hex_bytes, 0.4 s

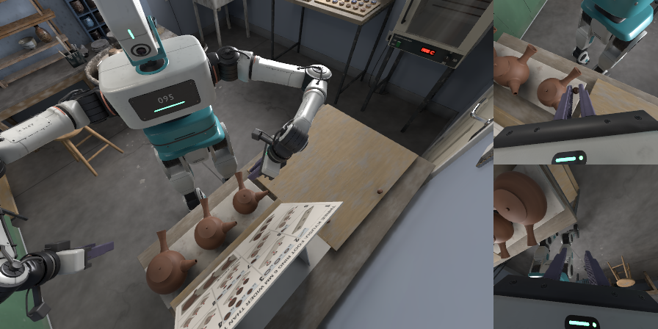R -487 639 148, -3 90 43, -100 0 -8, 45. L -38 691 405, -48 87 12, 23 -1 97, 16. Base. Camera 836, -7 84 54, 100 9 0

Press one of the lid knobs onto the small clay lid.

800800800800800800A5F8DD4977BB90C800635FFF800800800
